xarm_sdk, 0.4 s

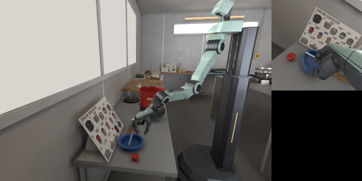R 604 520 111, 0 14 -99, 100 5 0, 29, tips 20 32 149, 31 80 151, 8 80 150, -13 48 79. Base. Camera 478 1312 597, 20 -95 -25, -98 -20 0
arm.set_servo_cartesian([603.7, 520.2, 111.4, 179.8, -8.3, 92.8])
arm.set_gripper_position(216)
arm.move_thumb(19.5, 32.0, 148.7)
arm.move_index(30.9, 80.4, 150.5)
arm.move_middle(7.8, 80.4, 149.9)
arm.move_ring(-13.4, 48.1, 79.3)
base.move(0.0, 0.0, 0.0)

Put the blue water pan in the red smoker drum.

arm.set_servo_cartesian([606.3, 520.2, 109.4, 180.0, -8.3, 92.8])
arm.set_gripper_position(217)
arm.move_thumb(19.5, 32.1, 148.7)
arm.move_index(30.4, 80.2, 150.0)
arm.move_middle(7.9, 80.3, 149.9)
arm.move_ring(-13.5, 48.1, 79.2)
base.move(62.2, 0.0, -0.1)
